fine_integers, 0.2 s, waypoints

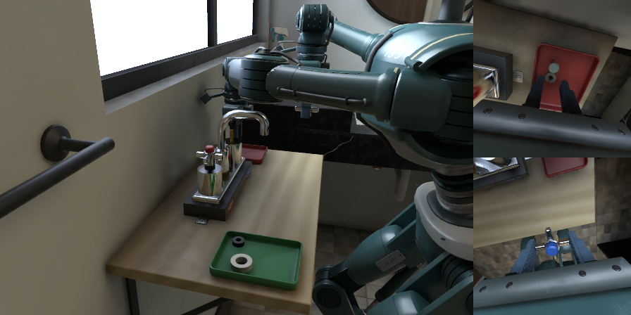R 275 -101 169, -1 0 -100, 0 -100 0, 57. L 465 -145 43, -1 0 -100, 0 -100 0, 29. Base. Camera 229 762 392, 23 -89 -38, -97 -26 1
27538,-10105,16892,-31382,-58,152,5687,46504,-14506,4310,31408,-36,-197,2878,0,0,0

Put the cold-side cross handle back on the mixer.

27553,-10099,16913,-31382,-63,137,4582,46403,-14409,9310,31414,-33,-215,2878,15,6,-1
